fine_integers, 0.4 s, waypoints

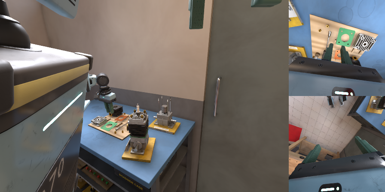R 357 -75 534, 0 0 -100, 0 100 0, 110. L 121 596 142, 8 9 -99, -75 67 -1, 25. Base. Camera 236 -255 489, 12 95 -30, 99 -14 -4
35715,-7464,53434,-3,31410,20,11000,12111,59646,14245,-12376,27638,656,2503,0,0,0

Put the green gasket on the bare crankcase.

35778,-7472,53344,0,31424,9,11000,10862,60866,5328,-12808,27339,704,2503,-10,4,2
